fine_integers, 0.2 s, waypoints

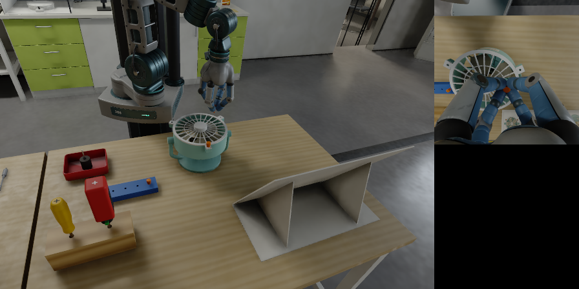R 260 366 202, 0 -1 -100, 34 94 -1, 8, tips 0 -13 156, 13 0 157, 0 14 157, -14 0 157. Base. Camera 1036 395 654, -78 -1 -62, -7 99 8
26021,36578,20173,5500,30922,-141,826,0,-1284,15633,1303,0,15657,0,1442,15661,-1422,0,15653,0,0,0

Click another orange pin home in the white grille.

23240,38983,18373,5597,30886,-61,0,0,-457,15184,-30,0,14914,0,156,15002,-138,0,15001,4,23,-1
